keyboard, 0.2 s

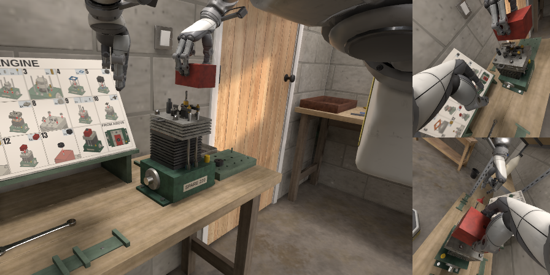R -29 45 793, 1 100 -1, -74 0 -67, 58, tips 12 13 134, 26 87 135, 7 88 135, -11 46 60. L -187 71 609, 0 100 0, 20 0 -98, 11, tips 15 -31 134, 17 -70 136, 7 -47 80, -11 -44 71. Base. Camera 422, 2 29 96, 100 -6 0

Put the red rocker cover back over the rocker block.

R> a13 f6 s7 q3 j1 x15
